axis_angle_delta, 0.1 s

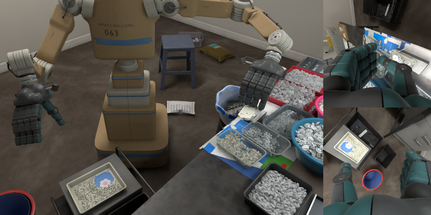R 643 -251 778, 43 22 -88, 89 -26 37, 156, tips 0 -96 181, 43 93 184, 14 93 184, -14 93 184, -43 93 184. L 559 562 837, 58 -44 -68, -55 41 -73, 1, tips 0 16 179, 43 -11 183, 14 -11 183, -14 -11 183, -43 -11 183. Camera 1357 188 1457, -78 1 -63, 1 100 0

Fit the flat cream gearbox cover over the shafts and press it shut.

right position: 0.0 0.0 0.0; rotation: -0.95 -0.22 -0.24 0.1; thumb: 0.0 0.0 0.0; index: 0.0 0.0 0.0; middle: 0.0 0.0 0.0; ring: 0.0 0.0 0.0; little: 0.0 0.0 0.0
left position: -3.1 3.7 -0.6; rotation: -0.02 0.07 -1.00 5.6; gripper: 0.0; thumb: 0.0 -0.6 -0.2; index: 0.0 0.3 -0.1; middle: 0.0 0.3 -0.1; ring: 0.0 0.3 -0.1; little: 0.0 0.2 -0.1
